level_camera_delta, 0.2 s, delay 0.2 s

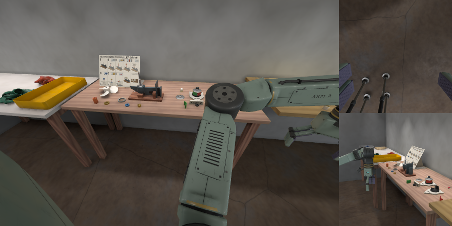R 505 379 271, 0 100 0, 86 0 -51, 120. Base. Camera 561, 0 61 79, 100 0 0

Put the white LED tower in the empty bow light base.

R500501501500500500500 B551515501
